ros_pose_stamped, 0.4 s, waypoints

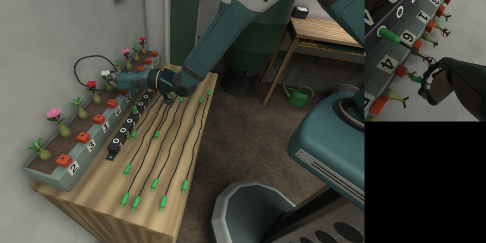R 642 392 996, 99 0 -14, 2 99 13, 0, tips 19 39 106, 21 50 108, 7 45 62. Base. Camera 112 580 1335, 50 -47 -72, -64 -77 6
pose: {position: {x: 0.6422, y: 0.3921, z: 0.9964}, orientation: {x: 0.052, y: 0.753, z: 0.042, w: 0.654}}
gripper: {position: 0.0000}
thumb: {thumb_x: 0.0188, thumb_y: 0.0393, thumb_z: 0.1061}
index: {index_x: 0.0214, index_y: 0.0501, index_z: 0.1080}
middle: {middle_x: 0.0068, middle_y: 0.0452, middle_z: 0.0625}
base: {forward: 0.0000, left: 0.0000, turn_left: 0.000}

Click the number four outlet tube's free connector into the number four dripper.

pose: {position: {x: 0.6411, y: 0.3871, z: 0.9912}, orientation: {x: 0.115, y: 0.742, z: 0.112, w: 0.651}}
thumb: {thumb_x: 0.0181, thumb_y: 0.0456, thumb_z: 0.1027}
index: {index_x: 0.0205, index_y: 0.0438, index_z: 0.1040}
middle: {middle_x: 0.0068, middle_y: 0.0445, middle_z: 0.0627}
base: {forward: -0.0001, left: 0.0000, turn_left: 0.000}
